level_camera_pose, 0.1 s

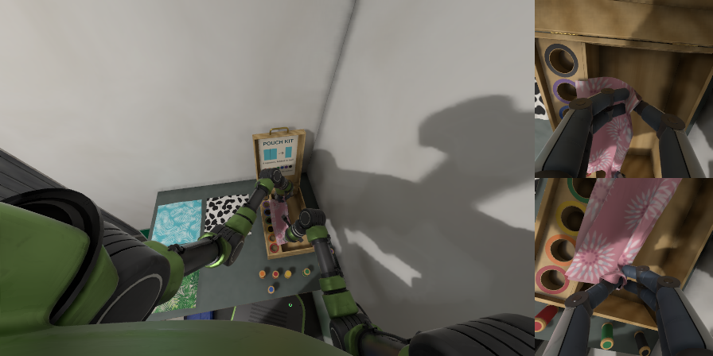R 115 870 287, 2 96 27, 78 -18 60, 0, tips 0 -9 145, 12 6 145, -12 6 145. L 82 875 478, 0 100 0, 99 1 15, 0, tips 0 12 146, 12 -1 142, -12 -2 142. Base. Camera 974, 0 82 58, 100 0 0
R529717322502596527578482560000t500500500i500500500m500500500 L521719369500600500599501515000t500500500i500500500m500500500 B500500500

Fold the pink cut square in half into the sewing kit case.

R533722322504597525577481561000t500501500i500498499m500498499 L524723370500600500599500515000t500499500
